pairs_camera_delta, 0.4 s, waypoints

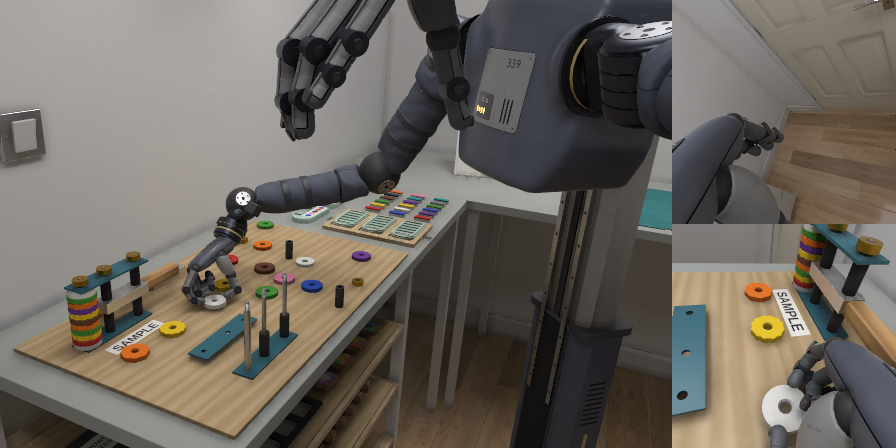R -242 160 1142, 20 98 -6, -85 15 -50, 24, tips 16 20 107, 16 73 108, 6 44 68, -10 40 60, -21 40 54. L 30 -73 377, -4 94 35, 96 -7 29, 96, tips 15 12 123, 21 -106 124, 4 -106 125, -13 -107 122, -28 -104 102. Camera 1423, 4 -94 -35

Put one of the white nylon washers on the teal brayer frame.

R: position x=+16 y=-31 z=-42 rotation rx=+0.4 ry=-7.3 rz=-2.7 grip=-15 thumb thumb_x=+0 thumb_y=+4 thumb_z=-1 index index_x=+0 index_y=-3 index_z=-1 middle middle_x=+0 middle_y=+1 middle_z=-3 ring ring_x=-1 ring_y=+1 ring_z=-2 little little_x=+0 little_y=+0 little_z=-1 | L: position x=+0 y=+0 z=+0
